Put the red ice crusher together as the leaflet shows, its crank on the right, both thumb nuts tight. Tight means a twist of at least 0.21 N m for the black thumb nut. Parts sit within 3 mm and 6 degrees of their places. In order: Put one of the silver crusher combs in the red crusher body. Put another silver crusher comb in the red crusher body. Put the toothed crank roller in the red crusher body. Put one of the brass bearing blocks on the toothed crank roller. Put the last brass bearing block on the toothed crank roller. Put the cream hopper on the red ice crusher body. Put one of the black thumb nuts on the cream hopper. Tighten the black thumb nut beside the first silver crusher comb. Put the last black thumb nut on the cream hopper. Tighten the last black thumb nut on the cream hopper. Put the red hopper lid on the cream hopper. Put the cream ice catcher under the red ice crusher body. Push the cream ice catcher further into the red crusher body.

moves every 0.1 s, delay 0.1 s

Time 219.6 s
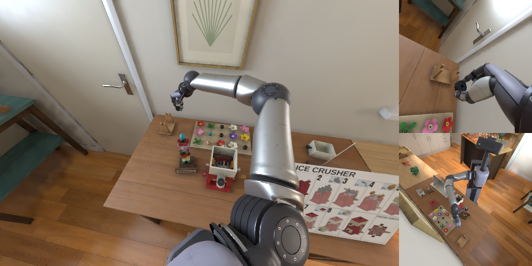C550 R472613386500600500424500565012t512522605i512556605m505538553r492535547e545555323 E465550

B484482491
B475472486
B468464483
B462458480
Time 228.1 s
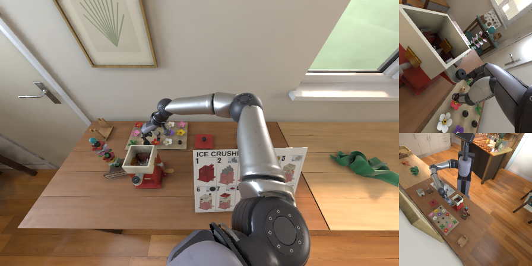C550 R445630348500600500400500490022t513515605i511564605m505536562r492534555e534565326 E465550

R509499486i502494500
R504499485
R500500486i501502500
R496500488i500504500
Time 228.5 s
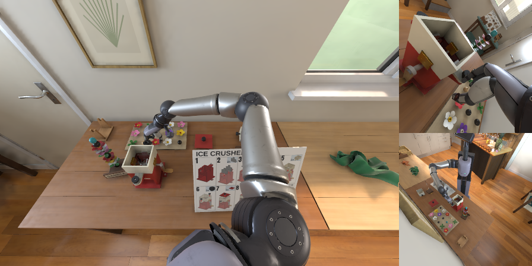C550 R447630345500600500401500490019t513515605i514558605m505536562r492534555e536564326 E465550

R493500488i499506501
R489500490i499507501
R486500493i499507501
R485500498i499508501
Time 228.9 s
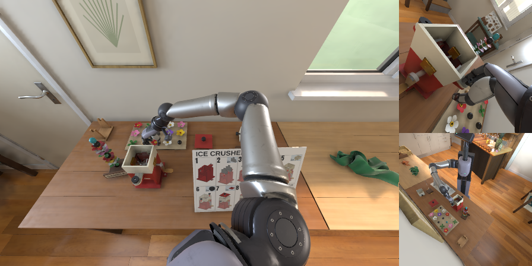C550 R444630342500600500401500489019t513516605i514559605m505536562r492534555e534563327 E465550

R485500503i499509500
R487500508i498509500
R490500511
R494499514501501500500
